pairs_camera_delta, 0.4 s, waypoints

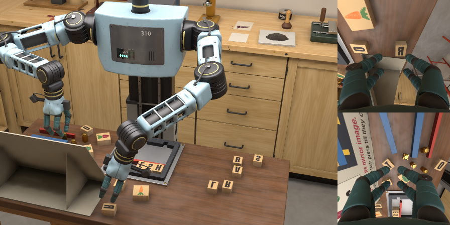R -380 61 1579, 0 86 51, 28 -49 82, 15, tips 19 -16 131, 19 16 131, -19 16 131, -19 -16 131. L -177 234 1386, -34 77 54, -14 52 -84, 47, tips 18 32 131, 19 -31 131, -19 -31 131, -19 31 131. Base. Camera 991, 0 -86 -51

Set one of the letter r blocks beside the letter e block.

R: position x=+0 y=+0 z=+0 grip=-1 index index_x=+0 index_y=+0 index_z=+0 middle middle_x=+0 middle_y=+0 middle_z=+0 ring ring_x=+0 ring_y=+1 ring_z=+0 | L: position x=-8 y=+14 z=-14 rotation rx=-0.9 ry=-1.0 rz=-0.6 thumb thumb_x=+0 thumb_y=+1 thumb_z=+0 index index_x=+0 index_y=+0 index_z=+0 middle middle_x=+0 middle_y=+0 middle_z=+0 ring ring_x=+0 ring_y=+0 ring_z=+0 | base forward=+0 left=+0 turn_left=+0.0
